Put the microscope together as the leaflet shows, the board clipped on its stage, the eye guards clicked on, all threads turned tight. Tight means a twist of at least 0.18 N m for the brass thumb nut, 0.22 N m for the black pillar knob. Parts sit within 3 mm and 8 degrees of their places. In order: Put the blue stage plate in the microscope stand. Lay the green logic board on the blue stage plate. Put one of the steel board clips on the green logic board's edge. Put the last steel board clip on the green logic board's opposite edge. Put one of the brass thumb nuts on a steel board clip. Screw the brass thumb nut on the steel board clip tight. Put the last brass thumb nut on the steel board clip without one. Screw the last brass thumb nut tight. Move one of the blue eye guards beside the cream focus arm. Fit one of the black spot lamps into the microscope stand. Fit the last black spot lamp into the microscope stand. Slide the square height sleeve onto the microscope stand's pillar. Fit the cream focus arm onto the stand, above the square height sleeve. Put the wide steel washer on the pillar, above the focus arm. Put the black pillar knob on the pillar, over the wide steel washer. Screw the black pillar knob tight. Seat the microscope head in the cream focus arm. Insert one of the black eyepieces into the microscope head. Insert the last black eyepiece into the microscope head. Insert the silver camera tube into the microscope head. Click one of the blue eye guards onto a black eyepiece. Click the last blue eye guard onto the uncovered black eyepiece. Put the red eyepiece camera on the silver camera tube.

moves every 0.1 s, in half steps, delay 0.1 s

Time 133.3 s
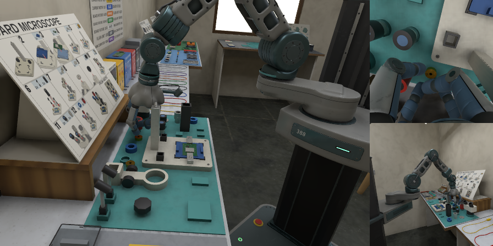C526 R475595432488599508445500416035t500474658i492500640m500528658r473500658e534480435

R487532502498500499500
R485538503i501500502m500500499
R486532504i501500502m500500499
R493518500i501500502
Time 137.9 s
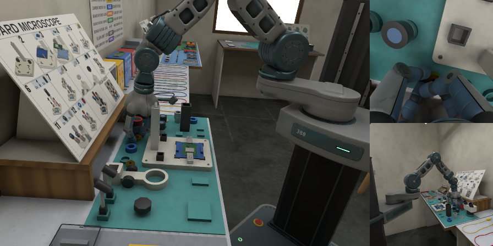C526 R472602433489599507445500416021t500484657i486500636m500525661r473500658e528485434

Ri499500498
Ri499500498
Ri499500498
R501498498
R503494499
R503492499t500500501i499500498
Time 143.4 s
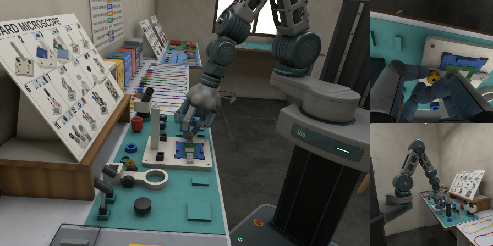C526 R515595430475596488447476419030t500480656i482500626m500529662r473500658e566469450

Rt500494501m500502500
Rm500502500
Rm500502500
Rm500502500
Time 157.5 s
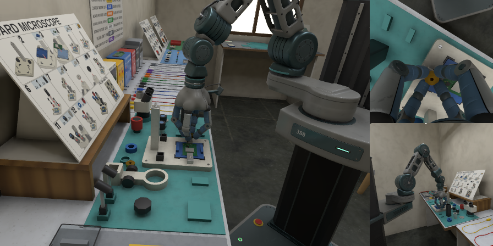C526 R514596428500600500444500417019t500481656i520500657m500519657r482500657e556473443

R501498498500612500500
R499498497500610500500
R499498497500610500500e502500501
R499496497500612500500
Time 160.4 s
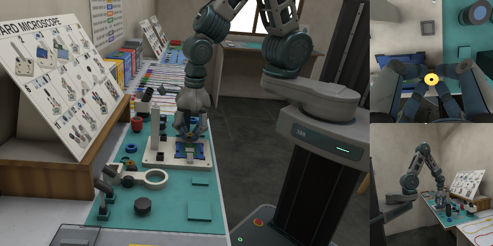C526 R514595428500600500566500575026t500478657i523500657m500523657r477500658e553471441

R503500499500390500500
R502500501500390500500e507506509
R500500500498390499500
R500500500498390499500t500499500m500501500r498500500
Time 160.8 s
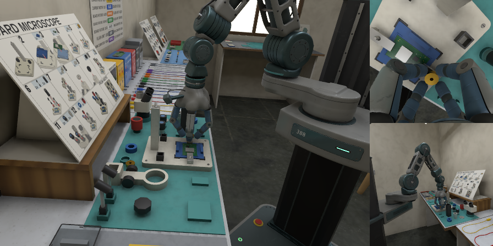C526 R514595428500600500492500600027t500478657i523500657m500523657r478500657e554471442

R500500500500390500500
R500500500500390500500i501500500
R500500500500390500500t500499500r499500500
R500500500500390500500e506508506
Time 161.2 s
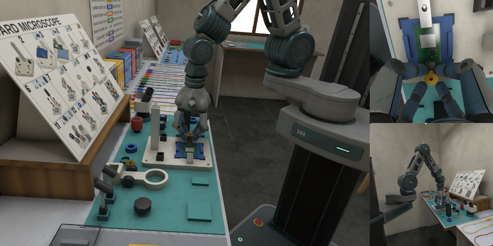C526 R514595428500600500422500563029t500477657i524500657m500524657r476500657e554472442

R500500500500390500500i501500500
R500498500500390500500t500499500
R498500499500390500500
R500500500500390500500
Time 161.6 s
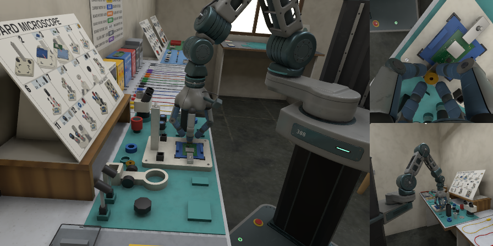C526 R514595428500600500401500486030t500476657i525500657m500524657r475500657e555473443

R502500501500390500500
R501500498500390500500
R501500498502390501500e506506501
R500500500502390501500
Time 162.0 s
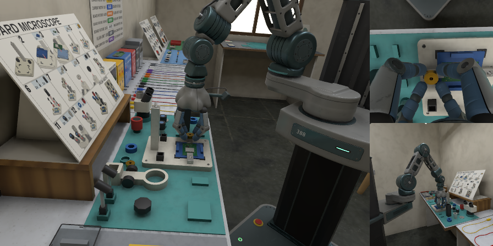C526 R514595428500600500451500413030t500475657i525500657m500524657r475500657e556473443

R501498503500390500500
R498500499500390500500
R498500499500390500500
R500500500500390500500
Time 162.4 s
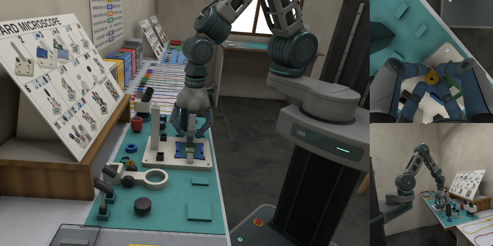C526 R514595428500600500519500402030t500475657i525500657m500524657r475500657e556473444

R500500500500390500500e507504504
R500500500500390500500
R500498500500390500500
R500500500500392500500
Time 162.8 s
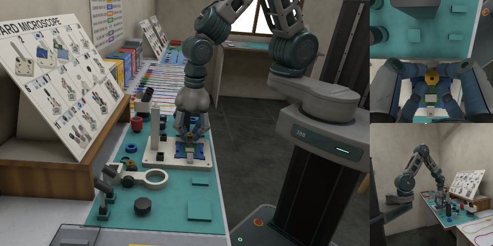C526 R514595428500600500585500447030t500475657i525500657m500524657r475500657e556474444

R500500500500392500500
R502500501500414500500
R502500501500456500500
hold
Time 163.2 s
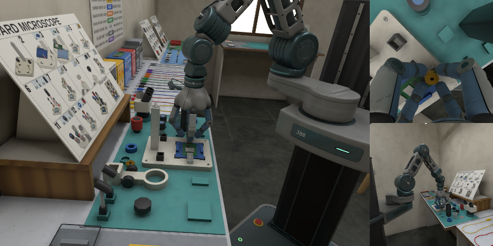C526 R514595428500600500599500512030t500475657i525500657m500524657r475500657e556474444

R500500500
hold
R500500500500502500500t500509500i496500500m500496500r505500500
R500500500500504500500
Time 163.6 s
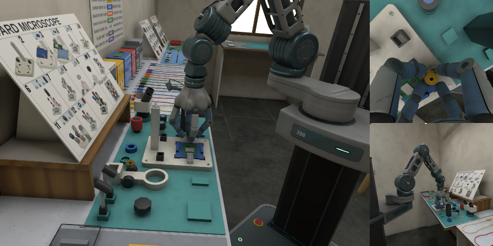C526 R514595428500600500599500513027t500477657i524500657m500524657r476500657e556474444

R500500500500510500500t500504500i496500500
R501500498500518500500t500497500i496500500m500501500r505500500
R503500499500544500500t500501500i499500500m500499500r501500500
R500500500500580500500t500510496i489500495m500489495r511500495e502504504
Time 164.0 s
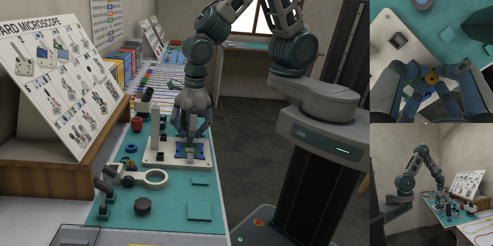C526 R514595428500600500600500496025t500479658i522500658m500522657r480500658e556474444

R500500500500602500500t500517492i478500488m500478489r522500488
R502500501500610500500t500520489i470500482m500471483r529500482
R500500500500612500500i472500483
R500498500500612500500m500473484
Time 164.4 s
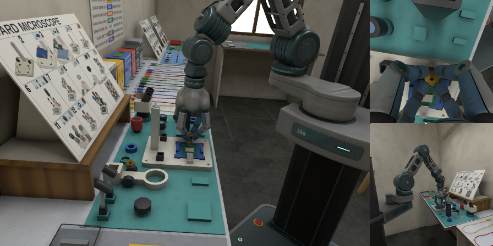C526 R514596428500600500568500426019t500482657i520500657m500520656r482500657e556474444

R501498498500612500500r527500483
R501498498500612500500e501500498
R501498498500610500500
R501498498500610500500
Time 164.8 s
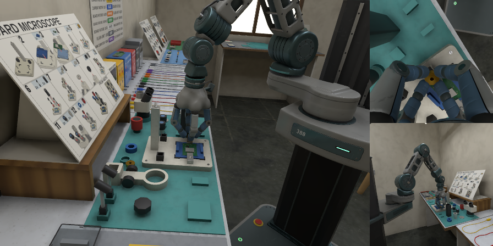C526 R514595428500600500492500400019t500482657i520500657m500520656r482500657e556473444

R501498498500612500500
R501498498500612500500e500502500
R499498497500612500500
R499498497498612499500
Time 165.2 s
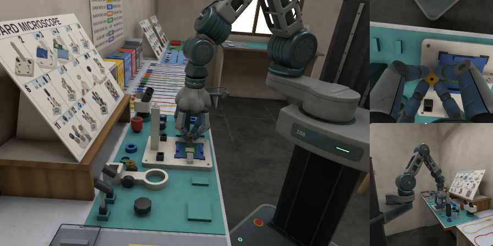C526 R514596428500600501421500438019t500482657i520500657m500520656r482500657e556473443

R499498497498610499500
R499498497500610500500
R499498497500612500500
R498498499499612502500
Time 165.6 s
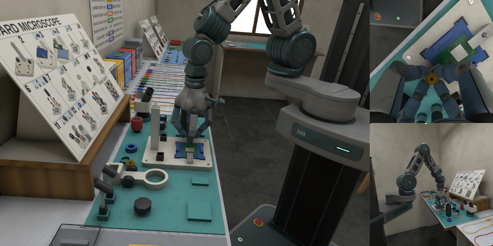C526 R514596428501600500401501515019t500482657i520500657m500520656r482500657e554472443

R498498499499612502500e502500501
R498498499500612500500
R498498499500612500500
R497498498500612500500
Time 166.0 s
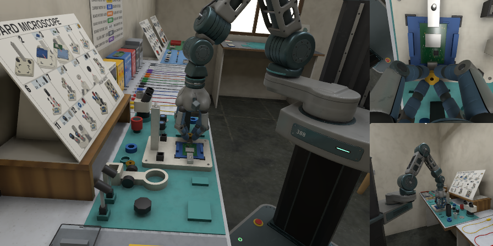C526 R514596428500600500444500583019t500482657i520500657m500520656r482500657e554472442

R498498499502610501500
R498498499502610501500e501498498
R497498501500612500500
R497498501499612502500
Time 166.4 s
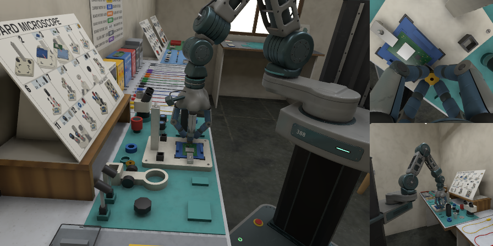C526 R514596428500600500522500598019t500482657i520500657m500520657r482500657e553471441

R497498501502612501500
R497496501502612501500
R499498502499588502500
R499498502499544502500
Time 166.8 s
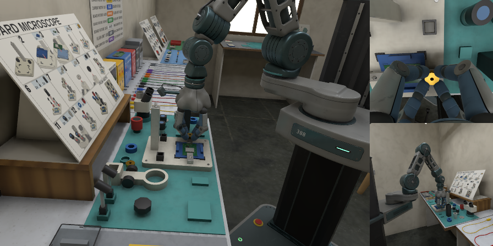C526 R514596428500600500583500555019t500482657i520500657m500520657r482500657e552470440

hold
hold
R500498500500494500500t500515492i479500488m500479488r521500488
R500498500500488500500t500505498i493500497m500493497r507500497
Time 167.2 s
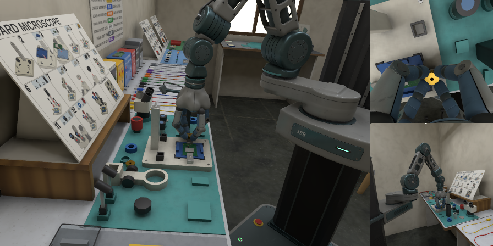C526 R514596428500600500585500552019t500482657i520500657m500520657r482500657e552470440

R500498500500478500500t500499500i501500500m500501500r499500500
R500500500500464500500t500497500i503500500m500503500r497500500e506504506
R500500500500434500500t500496500i504500500m500504500r496500500
R499500502500406500500
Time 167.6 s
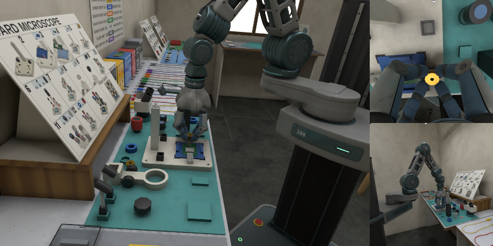C526 R514596428500600500567500575026t500479657i523500657m500523657r478500657e553471441

R500500500500392500500i501500500m500501500
R502500501500390500500m500499500
R502500501500390500500t500499500m500499500r499500500
R500500500500390500500m500500501e505508507
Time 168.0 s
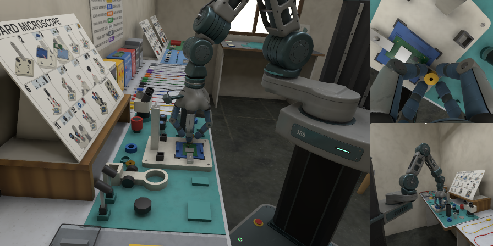C526 R514596428500600500483500598028t500476657i524500657m500524657r476500657e553471441

R498500499500390500500t500499500i501500500m500501500r499500500
R502500501500390500500t500499500m500501500r499500500
R501500498500388500500
R500500500500390500500
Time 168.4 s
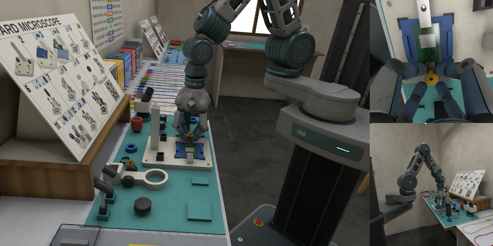C526 R514596428500600500422500563030t500475657i525500657m500525657r475500657e554472442

R500498500500390500500
R500500500500390500500
R500500500500390500500e506506506
R500500500500390500500
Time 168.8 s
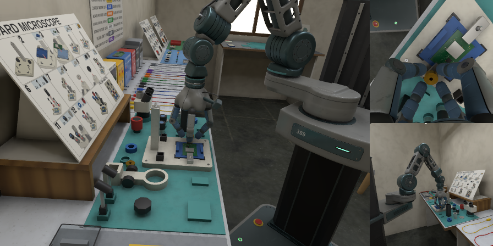C526 R514596428500600500401500487030t500475657i525500657m500525657r475500657e555473443

R500500500500390500500
R498500499500390500500
R500500500500390500500
R502498501500390500500
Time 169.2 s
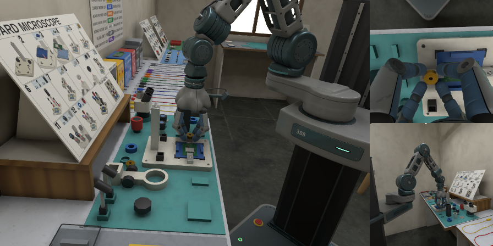C526 R514596428500600500441500419030t500475657i525500657m500525657r475500657e555473443

R501500498502390501500e506508501
R498500499502390501500
R502500501500390500500
R500500500500390500500
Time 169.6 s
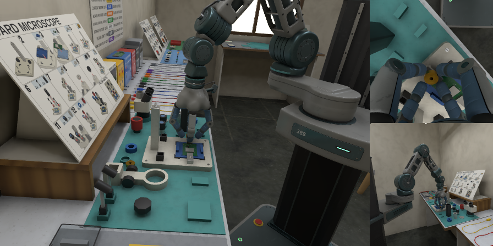C526 R514596428500600500529500404030t500475657i525500657m500525657r475500658e556474444

R500500500500390500500
R500500500500390500500
R500500500500390500500
R500500500500390500500e505506503
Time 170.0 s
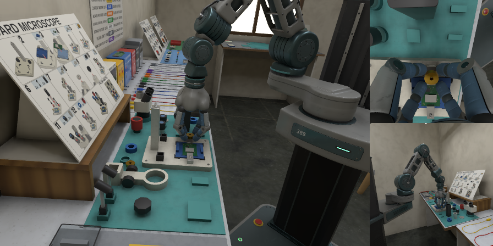C526 R514596428500600500589500455030t500475657i525500657m500525657r475500657e556474444

R500500500500390500500
R500498500500398500500
R500498500500434500500
R500500500
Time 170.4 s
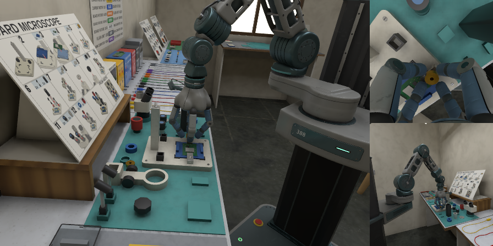C526 R514595428500600500599500511030t500475657i525500657m500525657r475500658e557474444

hold
hold
R500500500500502500500t500505500i496500500m500496500r505500500
R500500500500506500500
R500500500500514500500t500505500i496500500m500496500r505500500
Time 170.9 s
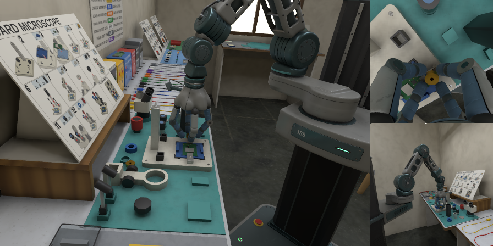C526 R514596428500600500599500512026t500478657i523500657m500523657r477500658e556474444

R500500500500528500500t500505500i495500500m500496500r505500500
R500500500500562500500t500499500i498500500m500501500r501500500
R500500500500594500500t500507496i490500495m500489495r511500494
R500500500500608500500t500514492i479500488m500478488r522500487e502500501
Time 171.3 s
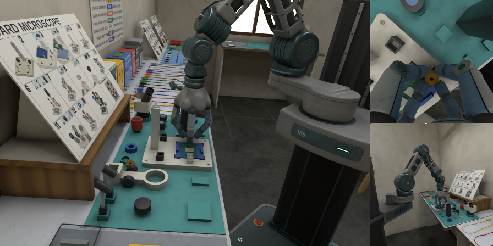C526 R514596428500600500595500469022t500480657i521500658m500521657r480500658e556474444

R501500498500610500500t500520489i471500482m500470482r530500481
R501498498500612500500t500518490i472500483m500472483r528500483
R501498498500612500500
R501498498500612500500e500500500
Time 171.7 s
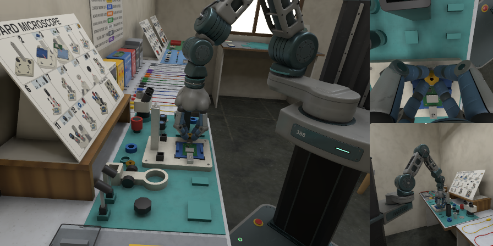C526 R514596428500600500551500414019t500482656i520500657m500519657r482500657e556474444

R501498498500610500500
R501498498500610500500
R501498498500612500500
R499498497500612500500
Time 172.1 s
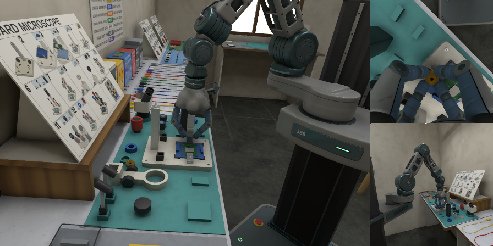C526 R514596428500600500472500404019t500482656i519500657m500519657r482500657e556473443

R499498497500610500500e500504500
R499498497500610500500
R499498497500612500500
R498498499498612499500
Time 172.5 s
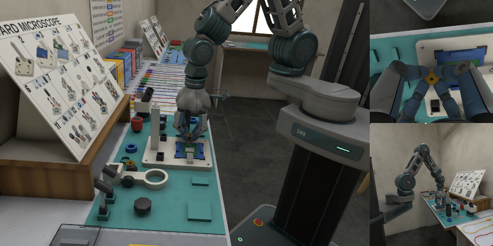C526 R514596428500600501411500455019t500482656i519500657m500519657r481500657e555473443

R498498499499612502500
R498498499499612502500
R498498499500612500500
R498498499500610500500e502502501
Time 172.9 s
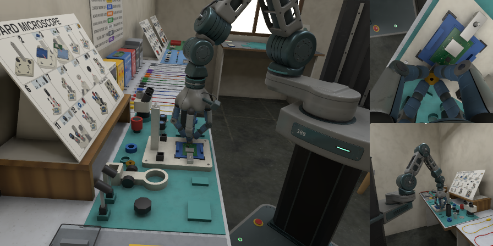C526 R514596428500600500406500535019t500482656i519500657m500519657r481500657e554472442

R498498499500610500500
R498498499499612502500
R498498499500612500500
R498498499500612500500
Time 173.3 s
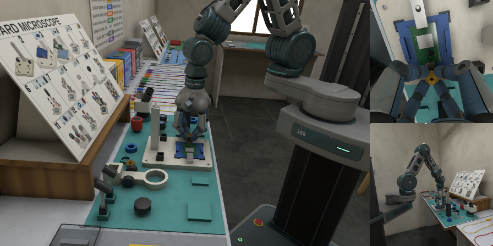C526 R514596428500600500462500592019t500482656i519500657m500520657r481500657e554472442

R498498499500612500500
R498498499502612501500
R498498499502610501500
R500498500500610500500e502498501
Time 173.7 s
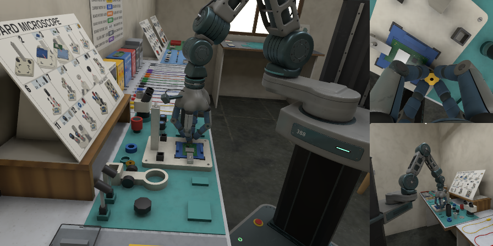C526 R514596428500600500542499591019t500482656i519500657m500520657r481500657e552471440

R500496500499604502500
R500496500500566500500
R500498500500526500500
hold
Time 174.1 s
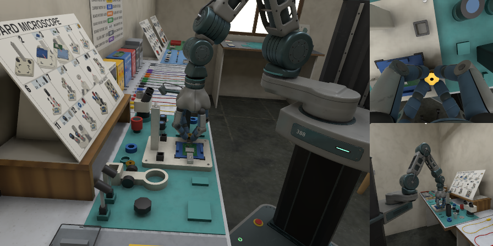C526 R514596428500600500586500552019t500482656i519500657m500520657r482500657e552471441

Rt500515492i476500485m500476486r525500485
Rt500514493i476500486m500477487r524500486
hold
R500496500t500512494i480499488m500480489r521499488
Ri480499489r520499489
R500496500
Rt500513494i479499488m500479489r521499488
hold
Rt500515493i476499486m500476487r524499486
R500496500500496500500t500508497i487500494m500488494r513500494
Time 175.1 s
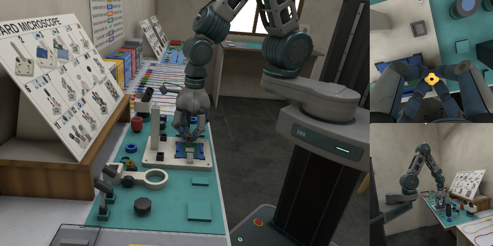C526 R514596428500600500586500551019t500482657i520500657m500520657r481500657e552471441

R500496500500492500500t500500499i501500500m500500499r499500500
R500496500500484500500t500498500i502500500m500502500r498500500
R500498500500474500500t500496500i503500500m500503500r497500500
R500500500500450500500t500497500
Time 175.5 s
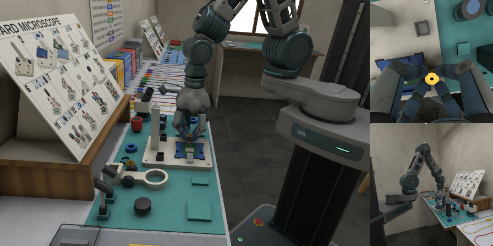C526 R514595428500600500579500561025t500479657i522500657m500523657r478500658e553471441

R502500501500418500500
R502500501500398500500
R500500500500392500500r498500500
R500500500500390500500t500499500i501500500m500501500e506504506
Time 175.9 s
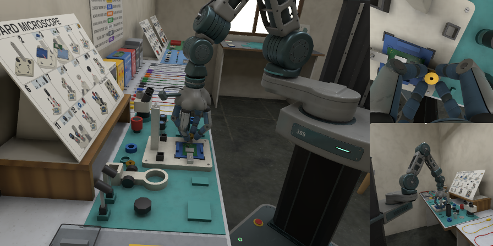C526 R514595428500600500513500599028t500477657i523500657m500524657r477500657e553471441

R500500500500390500500r498500500
R502500501500390500500t500498500i501500500
R500500500500390500500i501500500
R500500500500414500500t500499501
